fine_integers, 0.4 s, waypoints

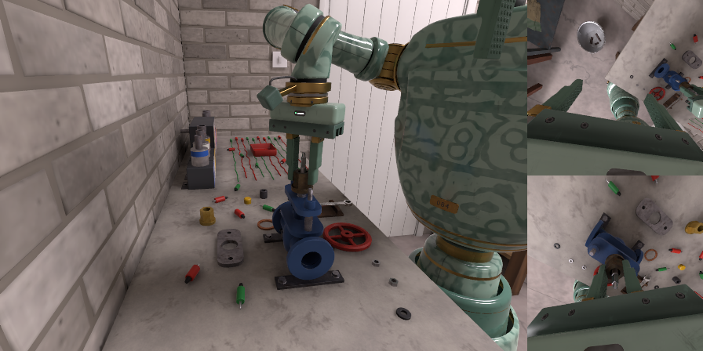R 497 -68 170, 1 0 -100, 47 -88 0, 27. L 513 231 356, 0 0 -100, 0 -100 0, 110. Base. Camera 771 288 334, -45 -82 -35, -88 48 0
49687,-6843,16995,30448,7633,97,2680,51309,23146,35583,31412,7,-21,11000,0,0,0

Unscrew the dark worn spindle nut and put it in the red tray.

49686,-6919,17009,30471,7544,87,4280,51296,23111,35591,31415,8,-11,11000,2,-4,3
